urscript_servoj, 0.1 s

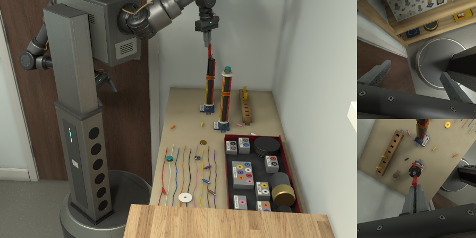R joints 127 33 -126 121 -71 19 87, 452 -295 1118, -2 -14 -99, -99 11 0, 3. L joints -29 28 -68 136 56 -60 105, 134 105 808, 30 -34 -89, -95 -18 -25, 110. Torso joints 819. Base. Camera -969 -1387 1814, 63 57 -53, 67 -74 1
servoj([2.2202, 0.5833, -2.2074, 2.1202, -1.2369, 0.3264, 1.5109]) # right
rq_move(249) # right
servoj([-0.5051, 0.4915, -1.1829, 2.3781, 0.9743, -1.0459, 1.8383]) # left
rq_move(0) # left
set_torso([0.819])
set_base([0.000, 0.000, 0.0000])

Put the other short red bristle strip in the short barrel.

servoj([2.2012, 0.5834, -2.2111, 2.1222, -1.2300, 0.3051, 1.5156]) # right
rq_move(255) # right
servoj([-0.5062, 0.4903, -1.1819, 2.3787, 0.9756, -1.0461, 1.8353]) # left
set_base([0.000, 0.000, 0.0002])
